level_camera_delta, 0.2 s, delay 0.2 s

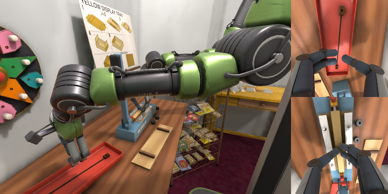R -17 300 655, 4 100 -1, 94 -4 -35, 2, tips 0 -9 145, 12 10 147, -12 10 147. L -196 305 317, -5 100 4, -75 -7 65, 9, tips 0 14 129, 12 -13 131, -12 -13 131. Base. Camera 382, 1 35 94, 100 -2 0

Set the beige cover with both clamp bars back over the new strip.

R500500500500500500522t500486501i500513500m500513500 L500500500500500500501t500501500i500500499m500501499 B500500500
